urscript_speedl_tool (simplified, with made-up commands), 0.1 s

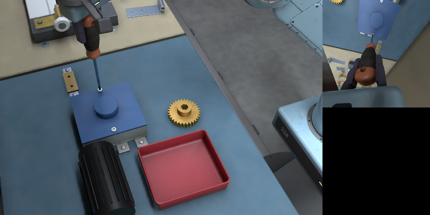R -151 461 543, -2 100 2, -64 0 -77, 33. Camera 698, 0 78 62, 100 0 0

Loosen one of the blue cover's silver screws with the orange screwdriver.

speedl(in_tool([0.037, -0.008, 0.000, -0.03, 0.00, -2.11]), a=5)
rq_move(174)
